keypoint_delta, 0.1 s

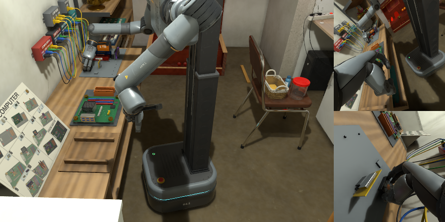R -508 845 1610, -35 94 -1, -4 -3 -100, 42, tips 16 17 123, 26 76 125, 6 75 124, -13 41 60. L -121 716 862, 0 100 0, 22 0 -98, 16, tips 17 -24 108, 26 -69 109, 6 -44 75, -13 -40 66. Base. Camera 872, 0 60 80, 100 0 0

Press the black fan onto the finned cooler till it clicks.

R500500500499500484501501515t506545483i498476494m500476491r500501497 L500500500501500496499500504t500500500i500500500m500500500r500500500 B500500500
